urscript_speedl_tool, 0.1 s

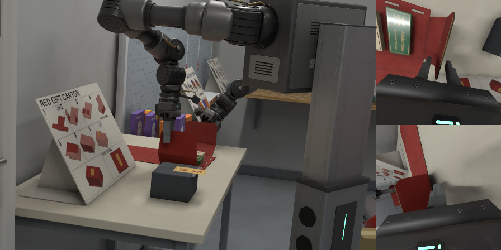R 64 471 2080, -52 63 -58, 18 74 65, 0. L -33 405 1778, 4 99 -14, -27 -12 -95, 35. Base. Camera 506, 1 20 98, 100 -7 0

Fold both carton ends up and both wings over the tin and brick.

speedl(in_tool([0.000, 0.000, 0.000, 0.00, 0.00, 0.00]), a=5) # right
rq_move(254) # right
speedl(in_tool([0.004, 0.000, 0.007, 0.00, 0.00, 0.00]), a=5) # left
rq_move(175) # left
set_base([0.000, 0.000, 0.00])
